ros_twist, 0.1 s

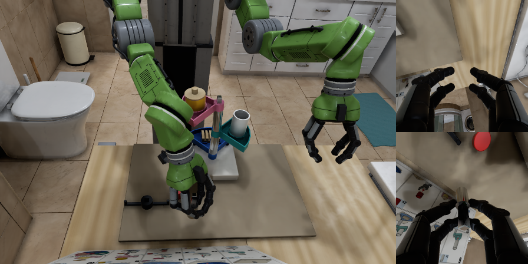R 648 37 926, 27 27 -92, -70 72 0, 20, tips 18 -16 146, 18 19 147, -18 5 142, -18 -6 142. L 582 340 1048, 33 9 -94, 21 96 17, 29, tips 18 23 147, 18 -22 146, -18 -22 147, -18 23 147. Base. Camera 985 -21 1497, -72 9 -68, 6 100 7

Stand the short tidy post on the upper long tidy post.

right_twist: {linear: {x: -0.100, y: 0.034, z: 0.202}, angular: {x: 0.00, y: 0.00, z: 0.00}}
right_gripper: {position: 0.005}
right_thumb: {thumb_x: 0.000, thumb_y: 0.000, thumb_z: 0.000}
right_index: {index_x: 0.000, index_y: 0.000, index_z: 0.000}
right_middle: {middle_x: 0.000, middle_y: 0.000, middle_z: 0.000}
right_ring: {ring_x: 0.000, ring_y: 0.000, ring_z: 0.000}
left_twist: {linear: {x: 0.000, y: 0.000, z: 0.000}, angular: {x: 0.00, y: 0.00, z: 0.00}}
left_gripper: {position: 0.029}
left_thumb: {thumb_x: 0.000, thumb_y: 0.000, thumb_z: 0.000}
left_index: {index_x: 0.000, index_y: 0.000, index_z: 0.000}
left_middle: {middle_x: 0.000, middle_y: 0.000, middle_z: 0.000}
left_ring: {ring_x: 0.000, ring_y: 0.000, ring_z: 0.000}
cmd_vel: {linear: {x: 0.000, y: 0.000}, angular: {z: 0.00}}
